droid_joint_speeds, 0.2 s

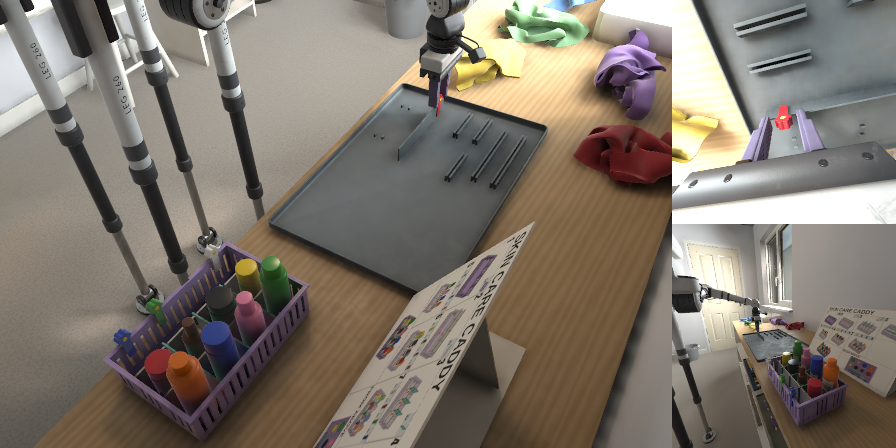R joints -87 102 104 108 83 73 -18, 634 273 837, 0 0 -100, -1 -100 0, 35. Torso joints 614. Base. Camera 1037 -719 1554, -40 56 -73, 84 54 -5

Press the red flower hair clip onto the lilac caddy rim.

[0.00, -0.01, 0.02, 0.00, 0.02, -0.01, 0.00, 0.68, 0.000, 0.000, 0.000, 0.00]
